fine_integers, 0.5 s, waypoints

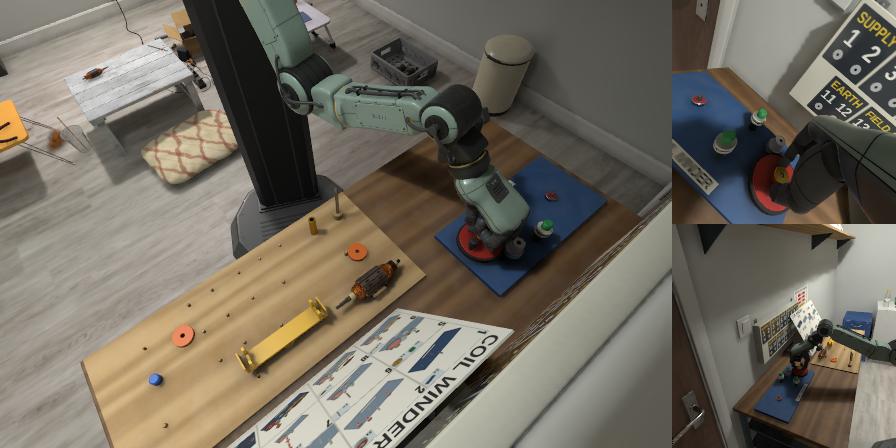R 608 369 61, 0 0 -100, 85 53 0, 14, tips 19 33 149, 21 80 150, 8 54 84, -13 50 74. Base. Camera 902 35 673, -54 9 -84, 23 97 -5
60753,36893,6118,15253,27456,11,1444,1905,3314,14869,2088,7964,14999,833,5373,8387,-1345,4962,7444,0,0,0

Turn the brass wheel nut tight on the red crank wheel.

60769,36864,6150,15260,27451,5,287,60,4143,14787,3859,7105,14914,831,5369,8317,-1345,4960,7455,46,1,-2
